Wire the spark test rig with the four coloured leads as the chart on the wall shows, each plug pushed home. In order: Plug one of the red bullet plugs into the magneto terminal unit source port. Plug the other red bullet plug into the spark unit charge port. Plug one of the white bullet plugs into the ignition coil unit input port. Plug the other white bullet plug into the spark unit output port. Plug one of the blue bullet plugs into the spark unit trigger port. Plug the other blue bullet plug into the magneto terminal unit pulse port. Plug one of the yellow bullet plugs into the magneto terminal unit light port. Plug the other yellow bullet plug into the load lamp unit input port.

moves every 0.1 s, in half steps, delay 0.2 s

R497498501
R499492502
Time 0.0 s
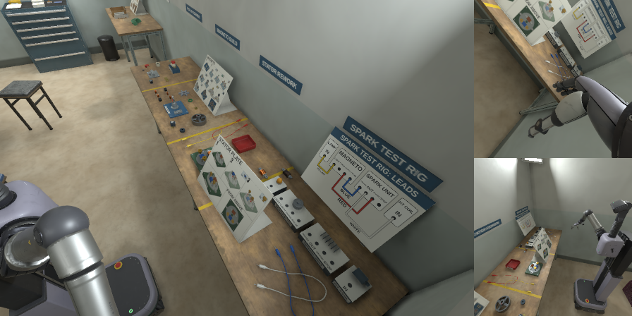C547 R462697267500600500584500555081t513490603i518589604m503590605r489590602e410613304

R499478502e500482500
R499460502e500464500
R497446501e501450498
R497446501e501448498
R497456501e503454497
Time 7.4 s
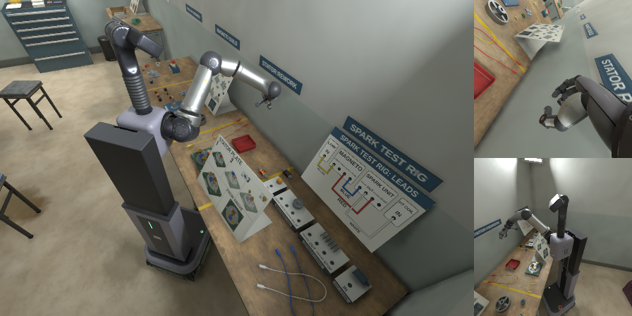C547 R544668504525595518473489596012t514522590i514557592m505536562r491534556e476597467

hold
hold
hold
hold
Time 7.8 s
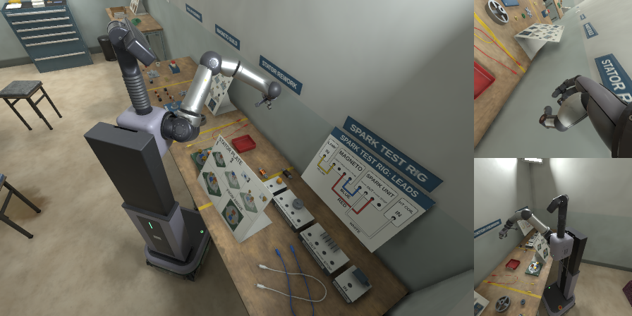C547 R544668504525595518472489596012t514522590i514557592m505536562r491534556e476597467

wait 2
R488516521502492496500
R477536542504484491500
R463558564507476486500
R456570579509474482500
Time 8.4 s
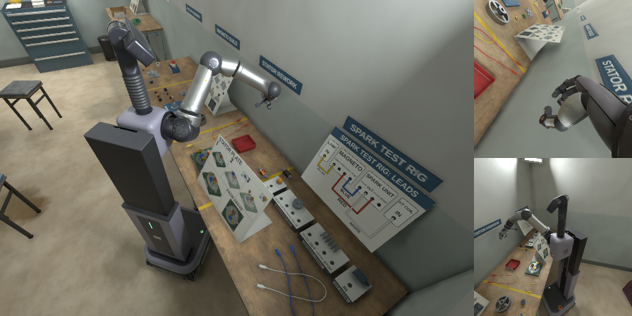C547 R543669506525595519470489595012t514522590i514557592m505536562r491534556e476597468

R449580589510472480500
R447584594510472480500
R444586595511474479500
R443586597512476481500
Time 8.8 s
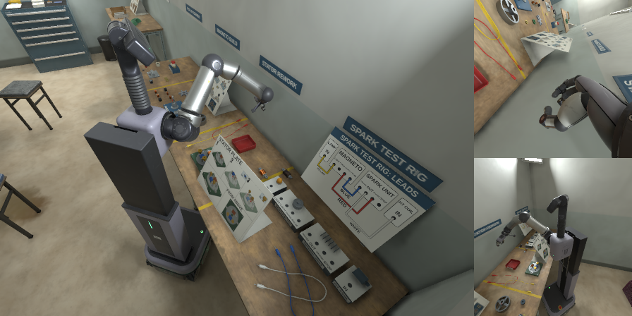C547 R537681520531591528455489588012t514522590i514557592m505536562r491534556e477601472

R443584597512478481500
R443584597509482482500
R441584596509486482500
R441584596508490484500
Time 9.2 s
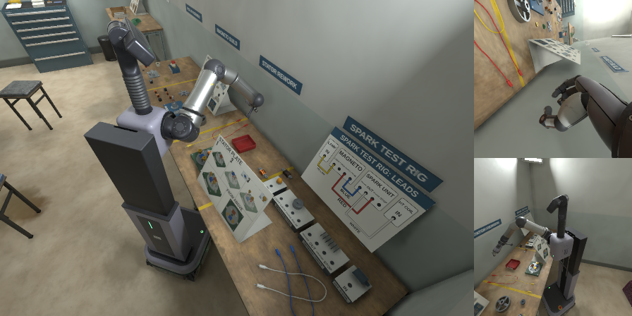C547 R528696538537585538441490580012t514522590i514557592m505536562r491534556e477610480

R441586596507492486500
R444588595506494487500
R446590591504498488500
R447592583501502489500
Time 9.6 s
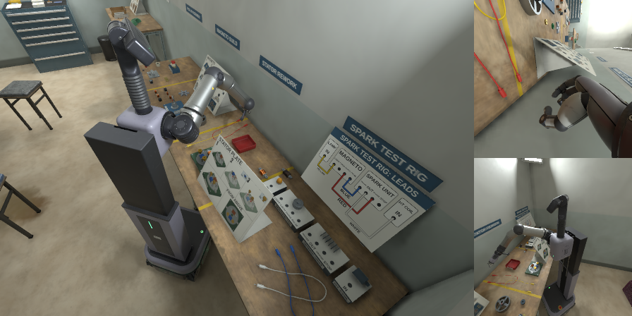C547 R519711555542580543435493576012t514522590i514557592m505536562r491534556e475622489

R454590571500504491500
R461586556499506493500
R474576539497506492500
R482564522496508494500
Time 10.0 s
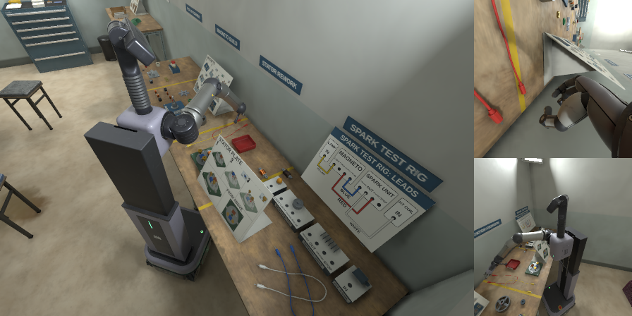C547 R511728569547577543435496576012t514522590i514557592m505536562r491534556e472638496

R491540509
hold
hold
hold
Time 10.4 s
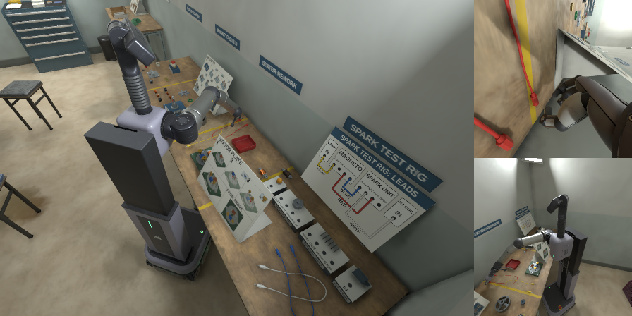C547 R509738573550577540438500579012t514522590i514557592m505536562r491534556e470650497

hold
R498498499
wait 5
R498496499
hold
R496494498
hold
hold
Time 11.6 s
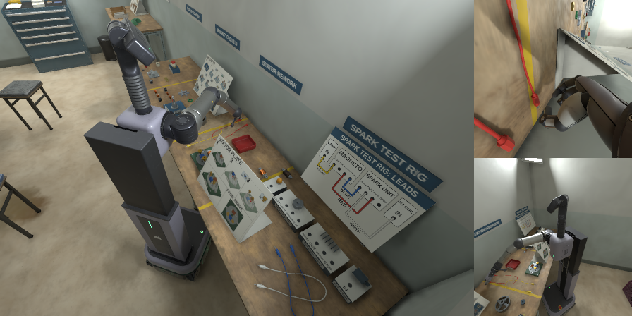C547 R509738573551577540439500579012t514522590i514557592m505536562r491534556e470651497

hold
R500514500500494500500
R501526503498488499500
R503534504498488499500
R502530505500492500500
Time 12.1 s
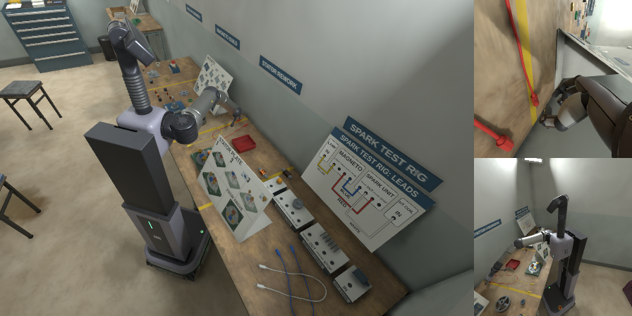C547 R509738573550577540438500578012t514522590i514557592m505536562r491534556e470651497

hold
hold
R498500499
hold
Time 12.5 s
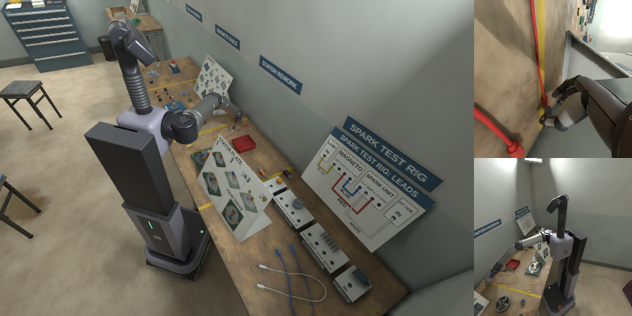C547 R509744574548577542434500575012t514522590i514557592m505536562r491534556e473658496

hold
hold
R496500498
R496504498500498500500
R496506498
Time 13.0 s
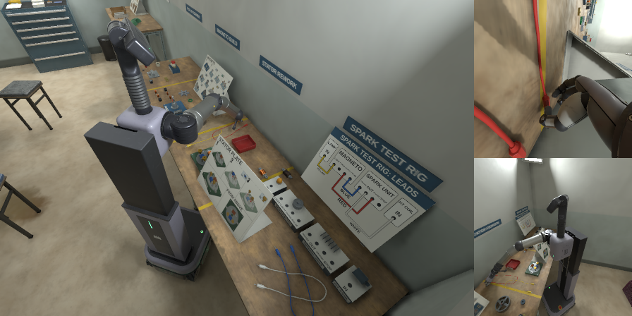C547 R509744574548577542434500575012t514522590i514557592m505536562r491534556e473659496

R498506499
R498506499
R498506499501500498500
R498506499
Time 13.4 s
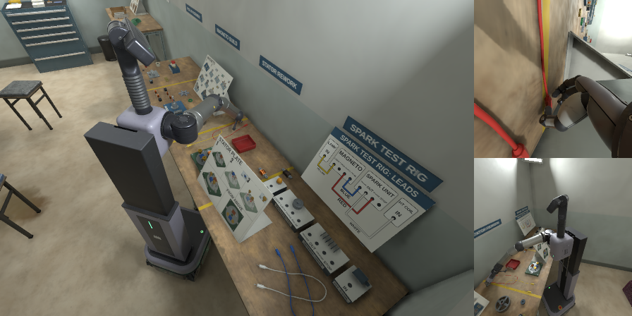C547 R509746574547577543433500574012t514522590i514557592m505536562r491534556e473660495

R498506499
R498508499
R498498499
hold
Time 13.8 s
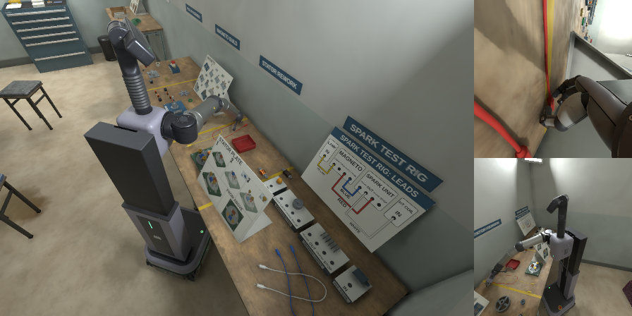C547 R509747574548576543433500574012t514522590i514557591m505536562r491534556e473662495

Rt501499500
hold
hold
Ri500501500
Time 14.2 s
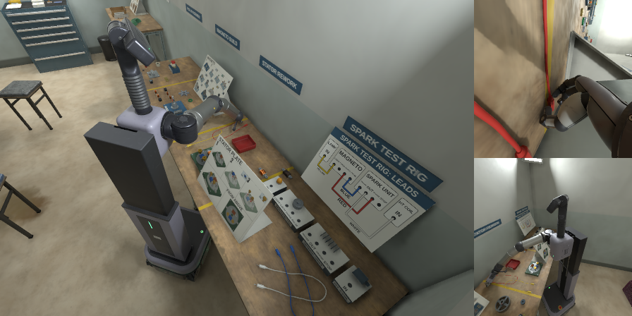C547 R509747574548576543433500574013t514521590i514557591m505536562r491534556e473662495

Rt500504500i500496500
R496498496t500505500
R495498493i500495500
Ri500495500
Rt500502500i500495500
R499500497i500495500
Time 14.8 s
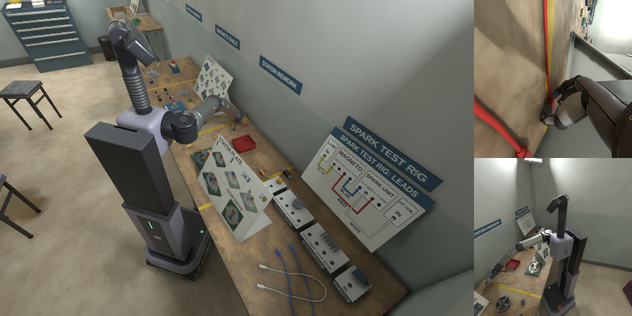C547 R509747574548576543433500574007t514525590i515554592m505536562r491534556e473661495

R499500497t500502500i500495500
Rt500500499i500497498
Rt501506496i502492495m500500498r500501498
Rt502512493i503488492m500500497r500500497
